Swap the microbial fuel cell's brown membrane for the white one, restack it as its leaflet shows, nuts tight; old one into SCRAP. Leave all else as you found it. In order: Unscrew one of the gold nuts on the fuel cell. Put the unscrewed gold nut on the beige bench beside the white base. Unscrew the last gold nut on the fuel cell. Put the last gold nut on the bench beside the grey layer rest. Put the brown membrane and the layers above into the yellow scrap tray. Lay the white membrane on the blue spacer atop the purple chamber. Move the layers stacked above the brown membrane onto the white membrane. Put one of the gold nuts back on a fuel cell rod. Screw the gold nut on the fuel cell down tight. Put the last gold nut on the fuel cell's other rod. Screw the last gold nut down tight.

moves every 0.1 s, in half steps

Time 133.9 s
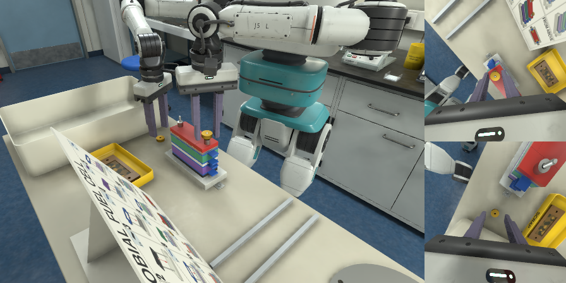C533 R458613436500600500458500409054e433529505 L497590392500600500406500465037e571523377

L500500500500394500500
L500500500500394500500e499488502
L500500500500394500500
L500500500500394500500
L500500500500394500500e499490502
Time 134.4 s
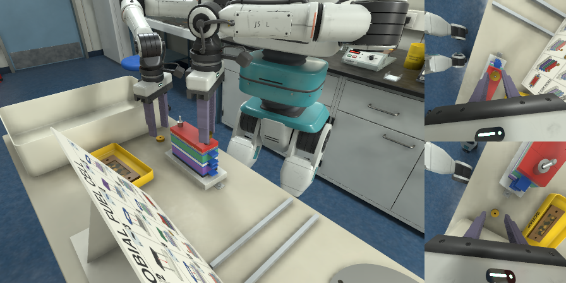C533 R458613436500600500458500409054e433529505 L497590392500600500482500402037e571521378

L500500500500394500500
L501500502500396500500e499486504
L500500500500396500500
L500498500500394500500
L500500500500394500500e501484504
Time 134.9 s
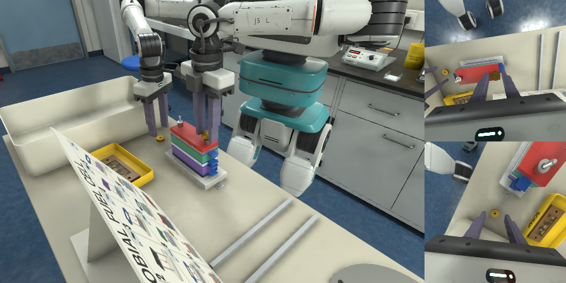C533 R458613436500600500458500409054e433529505 L497590392500600500574500433037e571518379

L500500500500394500500
L500498500501394502500
L500500500501394502500e503486503
L500500500500394500500
L500500500500394500500
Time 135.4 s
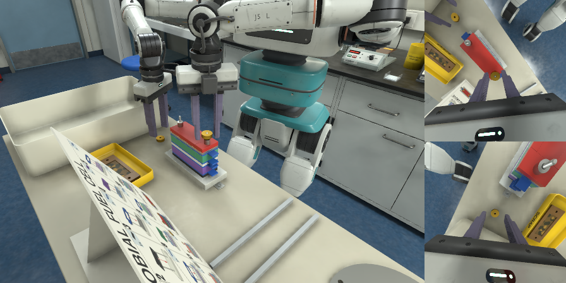C533 R458613436500600500458500409054e433529505 L497590392500600500596500529037e571514380

L500500500500394500500e500484506
L500500500500394500500
L500500500501402502476
L500500500501442502500
L500500500500490500500
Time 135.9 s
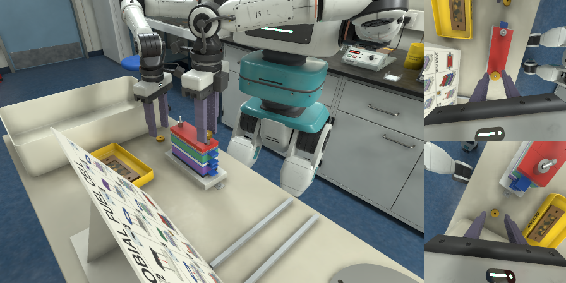C533 R458613436500600500458500409054e433529505 L497590392500600500549500587035e571510381

L500500500500544500500e498504499
L500500500500588500500
L500500500500606500500e500516494
L500500500500608500500
L500500500500608500500e501512496
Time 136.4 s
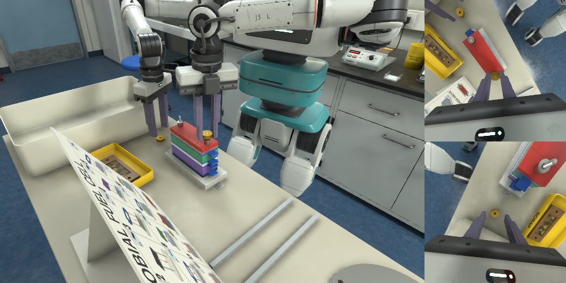C533 R458613436500600500458500409054e433529505 L497590392500600500598500519026e571514380

L500500500500608500500
L500500500500606500500
L500500500500606500500e499512496
L500500500499608498500
L500500500499608498500
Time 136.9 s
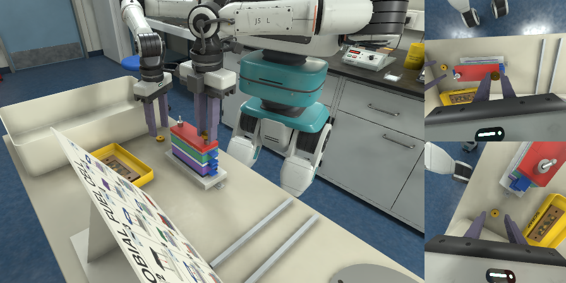C533 R458613436500600500458500409054e433529505 L497590392500600500566500425026e571517378

L500500500500608500500e499508498
L500500500500608500500
L500500500500608500500
L500500500500606500500e498510499
L500500500500606500500
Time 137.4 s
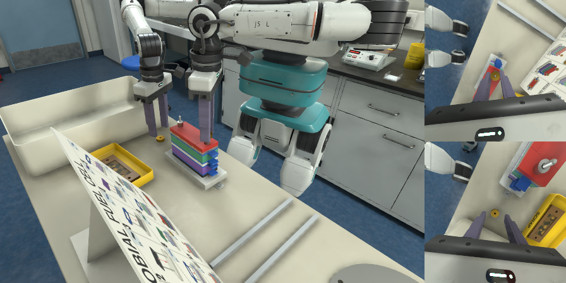C533 R458613436500600500458500409054e433529505 L497590392500600500470500405026e571521378

L500500500500608500500
L500500500500608500500e499508498
L500500500500608500500
L500500500500608500500e500504500
L500500500500608500500
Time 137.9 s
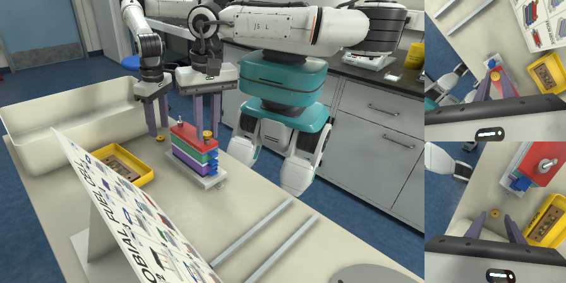C533 R458613436500600500458500409054e433529505 L497590392500600500405500468026e571523377

L500500500500608500500
L500500500500608500500e500504500
L500500500500608500500
L500500500500606500500
L500500500500606500500e499506498
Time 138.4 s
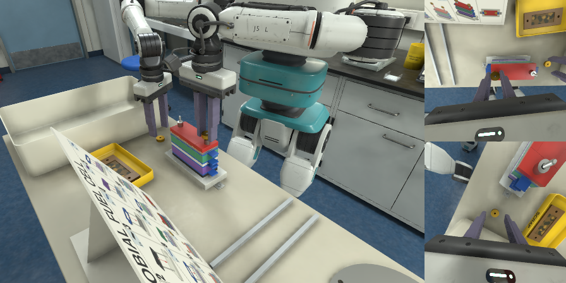C533 R458613436500600500458500409054e433530505 L497590392500600500431500573026e571526377

L500500500500608500500
L500500500500608500500
L500500500500600500500e502504499
L500500500500562500500
hold
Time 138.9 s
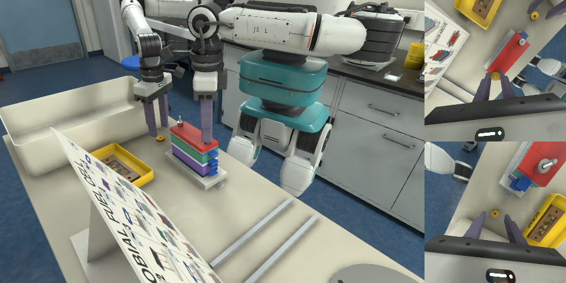C533 R458613436500600500458500409054e433529505 L497590392500600500504500600026e571527377

hold
L500500500500500500500
L500500500500500500511
hold
L500500500500490500500
L500500500500452500500
L500500500500412500500e501490502
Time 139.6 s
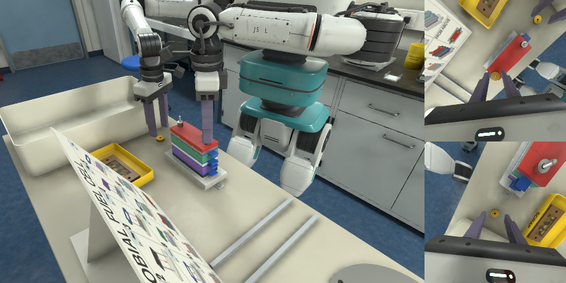C533 R458613436500600500458500409054e433529505 L497590392500600500488500599037e571527377

L500500500500396500500
L498500501500394500500
L498500501500392500500
L500500500500392500500e500492500
L500500500500392500500
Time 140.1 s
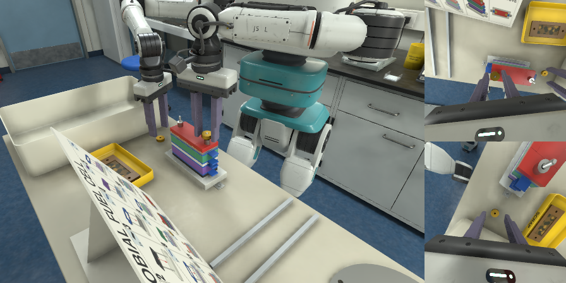C533 R458613436500600500458500409054e433529505 L497590392500600500409500541037e571525377

L502500499500392500500
L502502499500394500500e501488502
L500500500500394500500
L498498501500392500500
L500500500500392500500
